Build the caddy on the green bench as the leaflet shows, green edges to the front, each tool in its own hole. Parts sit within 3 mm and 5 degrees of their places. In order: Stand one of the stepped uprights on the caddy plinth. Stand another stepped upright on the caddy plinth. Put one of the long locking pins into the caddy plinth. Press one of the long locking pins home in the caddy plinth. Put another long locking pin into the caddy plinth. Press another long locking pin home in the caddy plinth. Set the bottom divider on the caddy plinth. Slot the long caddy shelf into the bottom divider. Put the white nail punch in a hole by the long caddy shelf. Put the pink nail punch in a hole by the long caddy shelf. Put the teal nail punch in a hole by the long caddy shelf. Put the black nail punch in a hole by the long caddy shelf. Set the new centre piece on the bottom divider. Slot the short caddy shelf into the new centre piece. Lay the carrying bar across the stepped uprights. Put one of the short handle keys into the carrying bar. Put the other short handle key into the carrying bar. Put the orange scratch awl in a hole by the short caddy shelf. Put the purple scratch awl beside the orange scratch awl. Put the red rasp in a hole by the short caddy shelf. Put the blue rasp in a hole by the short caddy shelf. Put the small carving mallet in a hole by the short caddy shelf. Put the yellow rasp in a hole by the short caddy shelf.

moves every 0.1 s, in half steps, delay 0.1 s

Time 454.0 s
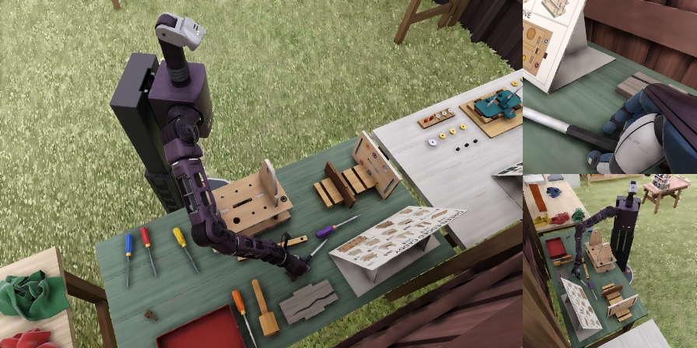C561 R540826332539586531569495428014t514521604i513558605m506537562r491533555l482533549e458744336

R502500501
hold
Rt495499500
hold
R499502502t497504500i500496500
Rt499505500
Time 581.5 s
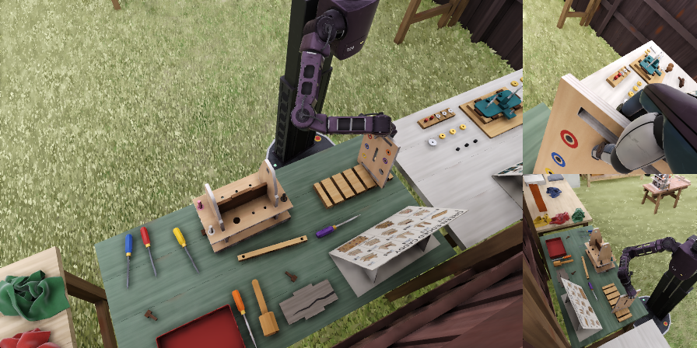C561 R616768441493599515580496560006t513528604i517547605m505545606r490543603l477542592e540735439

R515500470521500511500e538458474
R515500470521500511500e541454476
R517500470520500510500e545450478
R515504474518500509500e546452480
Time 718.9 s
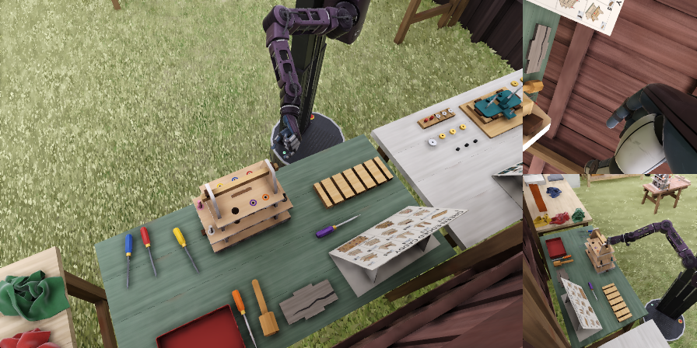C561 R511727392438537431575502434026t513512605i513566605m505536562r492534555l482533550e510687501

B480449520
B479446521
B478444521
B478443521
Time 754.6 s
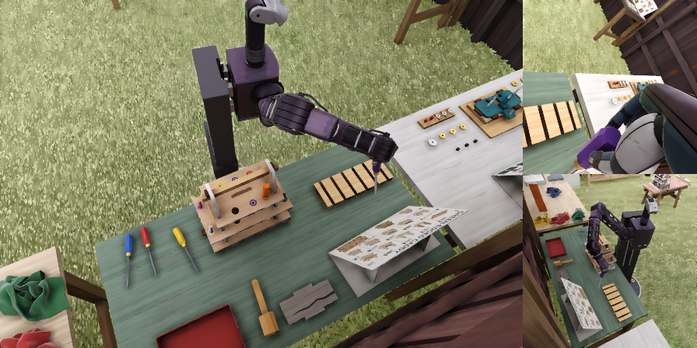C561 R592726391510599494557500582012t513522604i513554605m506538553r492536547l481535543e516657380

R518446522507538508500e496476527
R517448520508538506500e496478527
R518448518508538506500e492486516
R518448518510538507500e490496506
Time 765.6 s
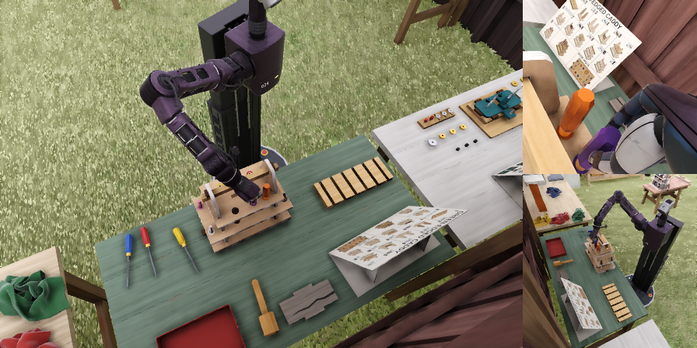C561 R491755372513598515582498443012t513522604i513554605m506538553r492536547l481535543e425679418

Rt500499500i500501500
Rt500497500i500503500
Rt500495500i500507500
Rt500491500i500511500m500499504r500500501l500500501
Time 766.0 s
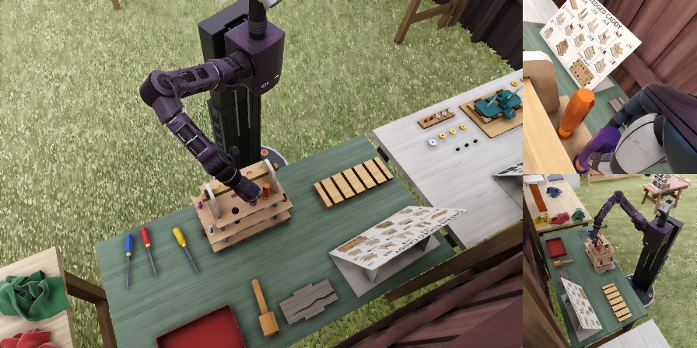C561 R491755372513598515582498443016t513519605i513557606m506538553r492536547l481535543e425680418

Rt500495500i500508500m500500505r500498505l501498503
Ri500503500m500500505r500499504l501497504
Rm500500505r500498504l501498504
Rr500498503l500500503
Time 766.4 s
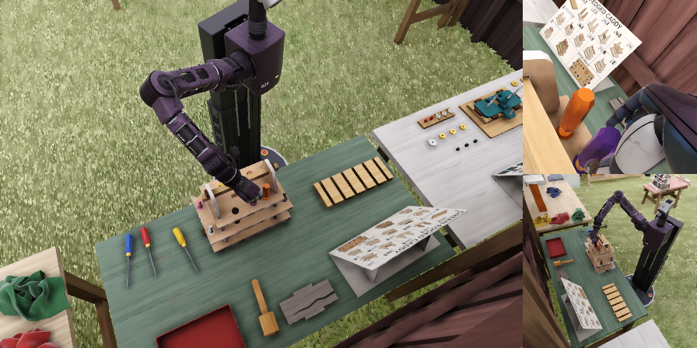C561 R491755372513598515582498443026t513513605i513565606m506538558r492535551l482533547e425679418

R501494503m500499503r500499503l500500502
R501478503
R503456504l500500501
R501434503r500501501
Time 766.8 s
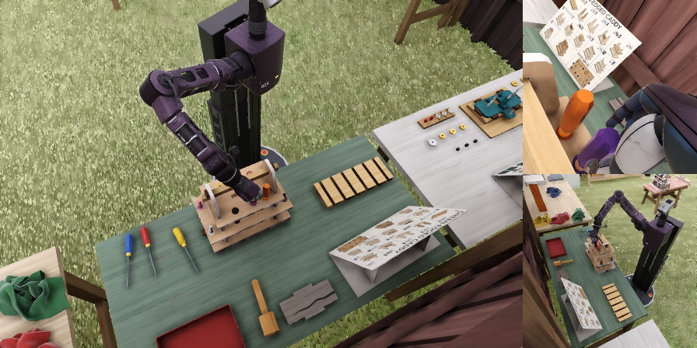C561 R491753372513598515582498443025t513513605i513565606m506537562r492533554l482533549e425677420

R498422499
R496430498
R497446496
R499470497
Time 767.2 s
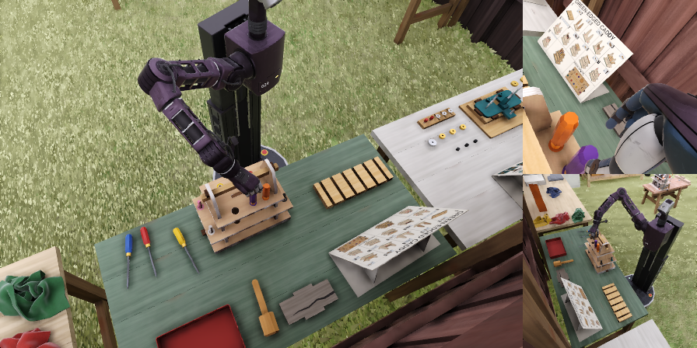C561 R490739372513598515582498443025t513513605i513565606m506536562r492534555l482533550e425672424

hold
hold
hold
R499500502
R479496501496496498500t500499500i500502500
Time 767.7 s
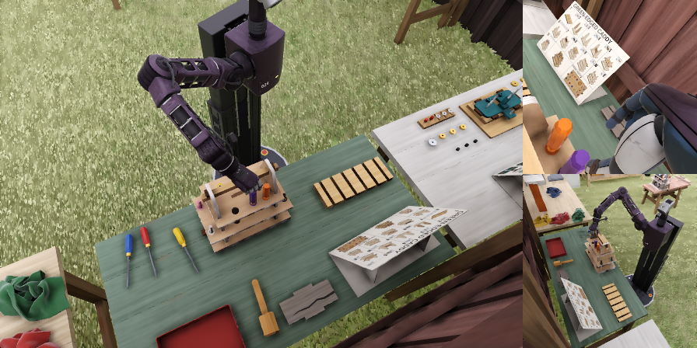C561 R490736371513598515582498443025t513513605i513565606m506536562r492534555l482533550e425671425

R462490501496494496500
R461490503498488499500
R471494504500486504500
R487498503
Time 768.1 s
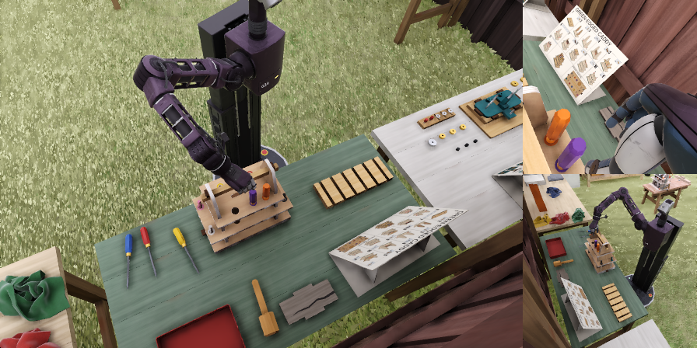C561 R483735371513598514585496448026t513512605i513567606m506536562r492534555l482533550e419675427

R499498502501496503500
R502498501
hold
hold
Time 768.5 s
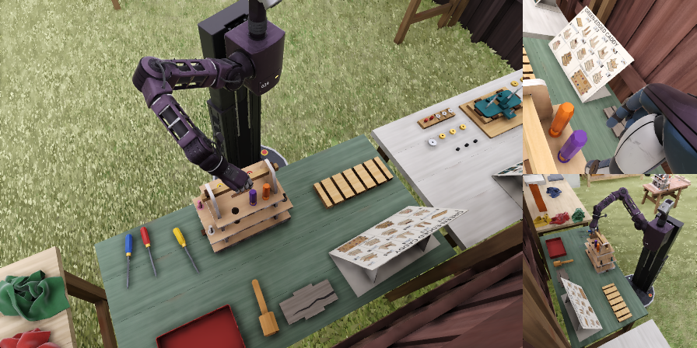C561 R482735371511598515587497451027t513512605i513567606m506536562r492534555l482533550e419675427

hold
hold
B497495499
B493487499
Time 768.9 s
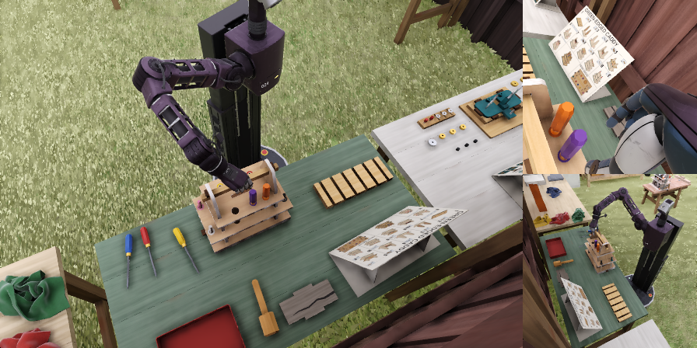C561 R482735371511598515587497451027t513512605i513567606m506536562r492534555l482533550e418675427

B488479498
B483470496
B478462495
B475456495
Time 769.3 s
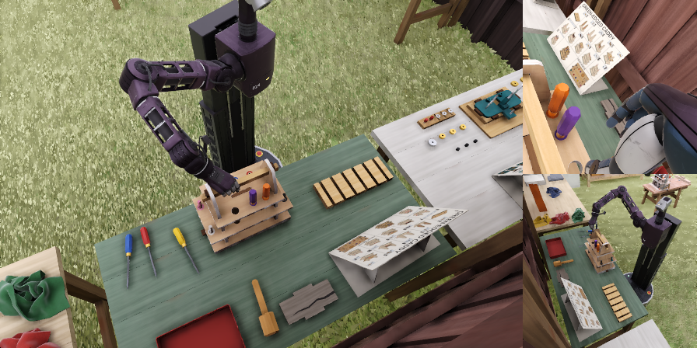C561 R463735367511598515586497450027t513512605i513567606m506536562r492534555l482533550e404675424

B472452495
B470447494
B468445494
B468444494
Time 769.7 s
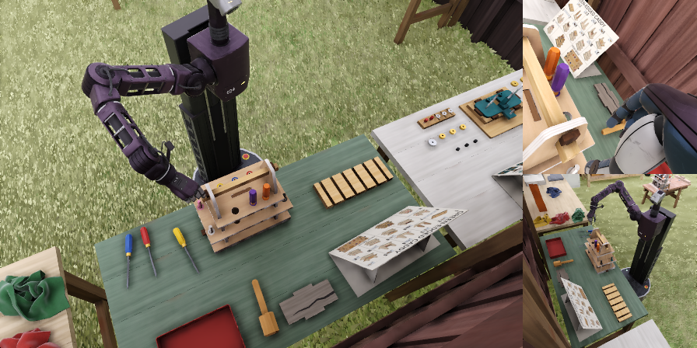C561 R439735362512598514586497448027t513512605i513567606m506536562r492534555l482533550e377675420

B468445494
B470448494
R505500503499500502500 B472451494
B474455494
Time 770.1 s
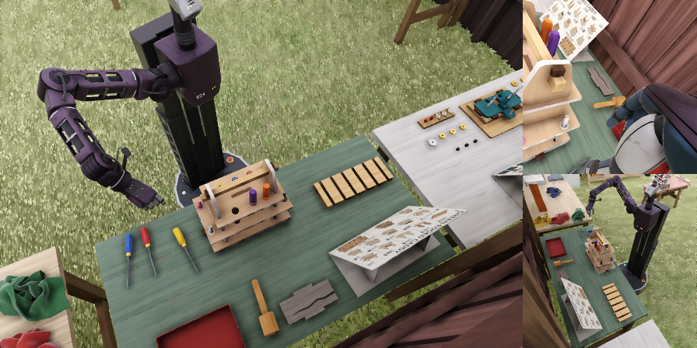C561 R407735357512598514585497447027t513512605i513567606m506536562r492534555l482533550e350675416

B478462495
B482469497
B487478498
B492487498
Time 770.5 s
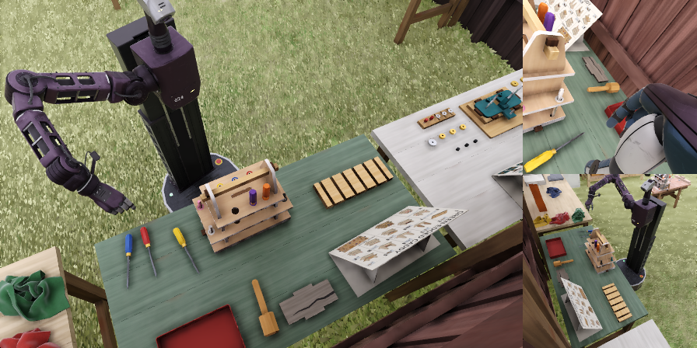C561 R391735354512598514584497446027t513512605i513567606m506536562r492534555l482533550e334675414

hold
hold
hold
hold
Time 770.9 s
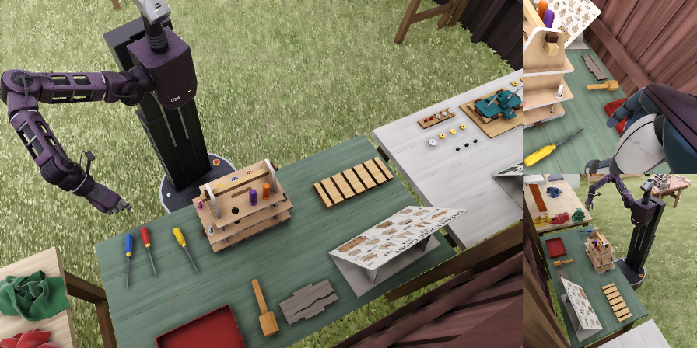C561 R392735354511598513584498446027t513512605i513567606m506536562r492534555l482533550e332675413

hold
hold
hold
hold
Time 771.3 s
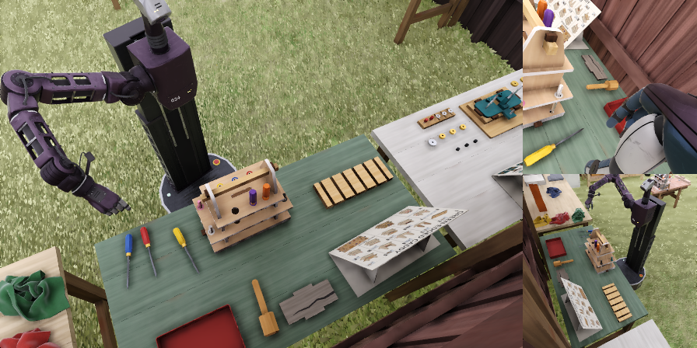C561 R391735354512598514584497446027t513512605i513567606m506536562r492534555l482533550e332675413

R496522504499490502500
R486546506498480504500
R478570509496470504500
R475584510493464505500
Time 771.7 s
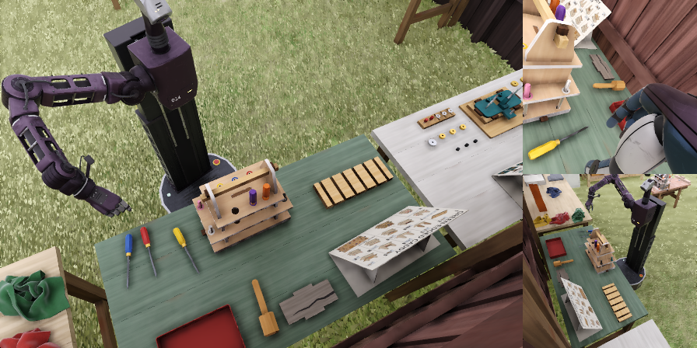C561 R388743355508599513590498456027t513512605i513567606m506536562r492534555l482533550e330681411

R476594513493460505500
R477594511493460505500
R477596511493460505500
R476598508493462505500
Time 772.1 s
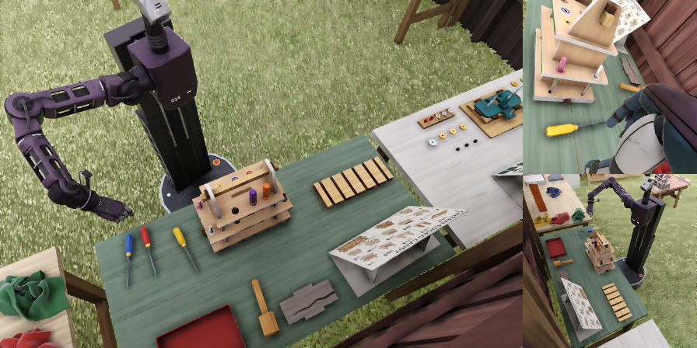C561 R382764357501600509599500486027t513512605i513567606m506536562r492534555l482533550e327694406

R477602506492462503500
R478602504493460501500
R479604503493460501500
R479606501493460501500
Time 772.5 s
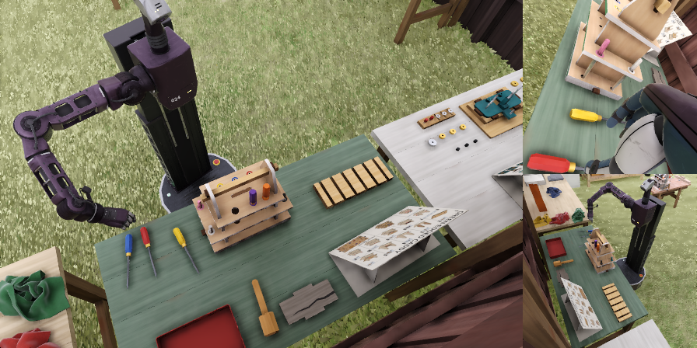C561 R378783357499600505600500510027t513512605i513567606m506536562r492534555l482533550e328708402

R481608497494462499500
R484604496494462499500
R487590496494468499500
R491570496496476500500
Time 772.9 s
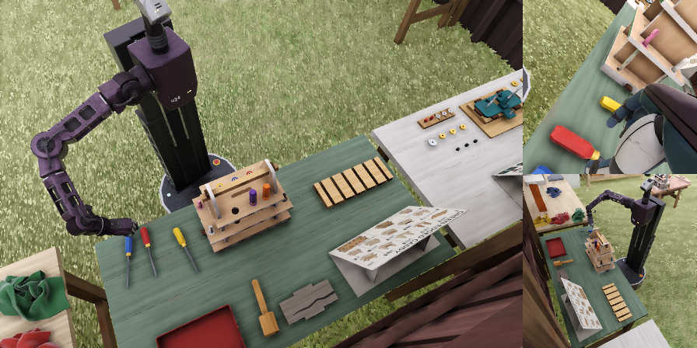C561 R374803356500600501594500535027t513512605i513567606m506536562r492534555l482533550e332727398

R495540497497486501500
R500514500
hold
R501498503
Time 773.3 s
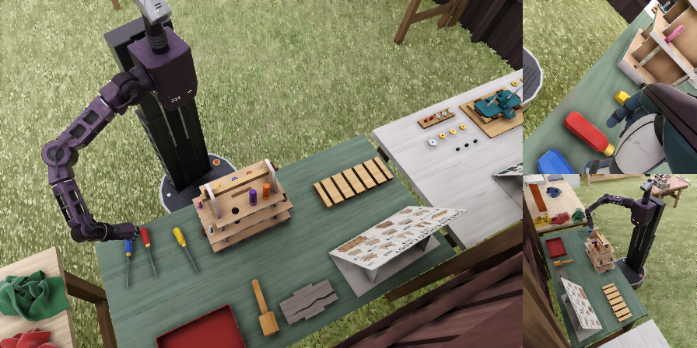C561 R373809356500600500591500540027t513512605i513567606m506536562r492534555l482533550e334733398

hold
R507506508
R518520522
R526532533500502500500
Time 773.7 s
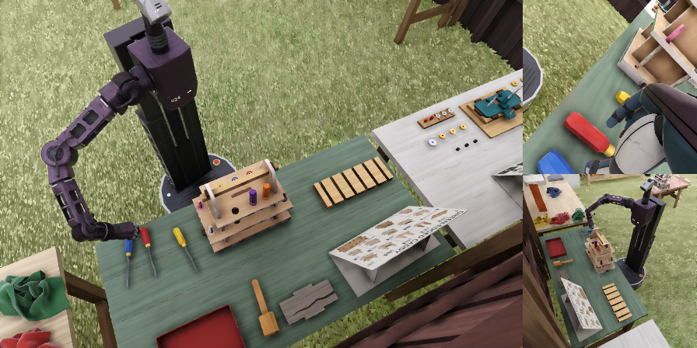C561 R374810357499600500592500540027t513512605i513567606m506536562r492534555l482533550e334733398

R529538537
R526538533498502499500
R518534522
R511532514
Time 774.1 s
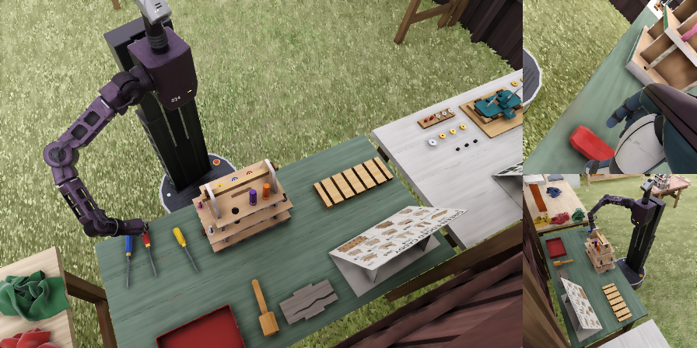C561 R379818363500600499592500539027t513512605i513567606m506536562r492534555l482533550e334736399

R505530507
R503526504
R502522501
R500516500
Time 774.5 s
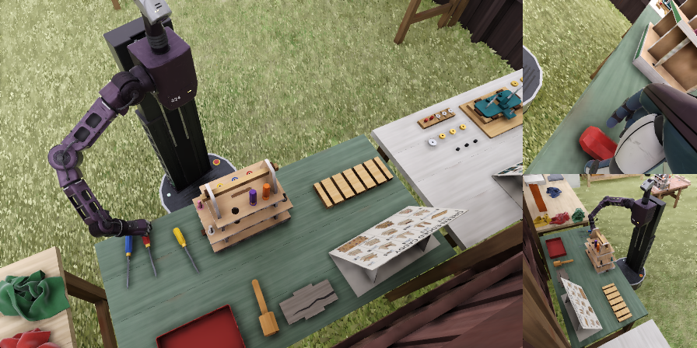C561 R380824364500600499592500539027t513512605i513567606m506536562r492534555l482533550e335740399

R502508501
hold
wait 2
Rt500505500i500494500
hold
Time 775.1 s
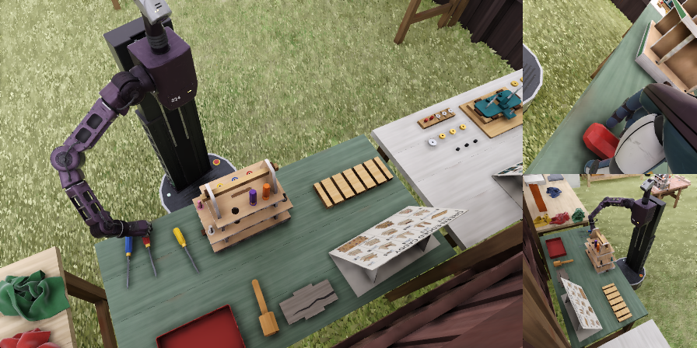C561 R380825364500600499592500539026t513512605i513567606m506536562r492534555l482533550e336741399

Rt500505500i500493500
Rt500505500i500493500
Rt500504500i500493500
Rt500504500i501492500
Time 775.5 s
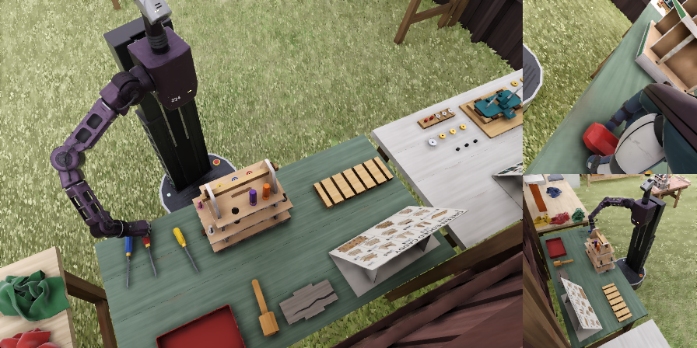C561 R380825364500600499592500539014t513519605i513557606m506536562r492534555l482533550e336741399

Rt500505500i501492500
Rt500503499i500495498
Rt501507498i501492497m500500499r500500499l501500499
Rt501508498i501492497m500500497r500500497l501500498
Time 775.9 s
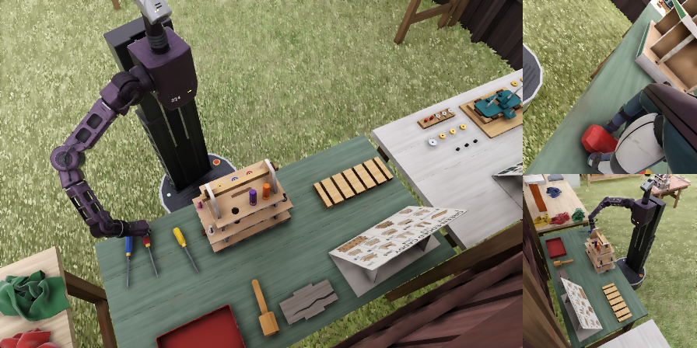C561 R380825364500600499592500539013t513519605i513554606m506536562r492534555l482533550e336741399

Rt501510498i501492498
Rt501508499m500500497l500500498
Rm500500497r500500498l500500498
hold
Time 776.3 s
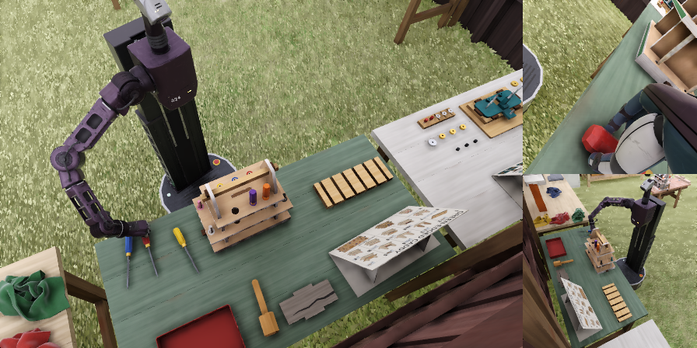C561 R380825364500600499592500539012t513520605i513553606m506537558r492534552l482533547e336741399

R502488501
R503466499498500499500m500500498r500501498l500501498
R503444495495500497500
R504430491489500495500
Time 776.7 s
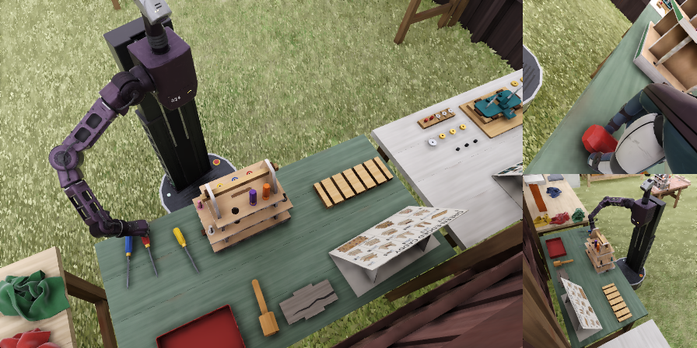C561 R380821364500600499592500539012t513520605i513553606m506537556r492534550l482534545e334736399

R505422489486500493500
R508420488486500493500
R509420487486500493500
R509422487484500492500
